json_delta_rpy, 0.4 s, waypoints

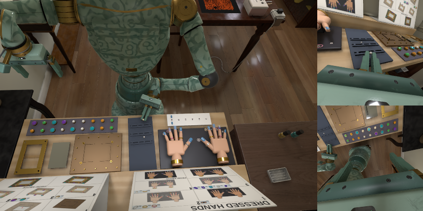R 357 -295 1142, -1 1 -100, 1 -100 -1, 110. L 394 62 804, 90 -38 -21, -39 -92 0, 7. Base. Camera 784 75 1682, -47 7 -88, 5 100 5

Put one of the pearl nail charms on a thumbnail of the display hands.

{"right": {"position": {"x": 0.1, "y": 0.1, "z": 0.0}}, "left": {"position": {"x": -0.3, "y": 0.7, "z": -2.7}}, "base": {"forward": 0.1, "left": 0.1, "turn_left": 0.0}}
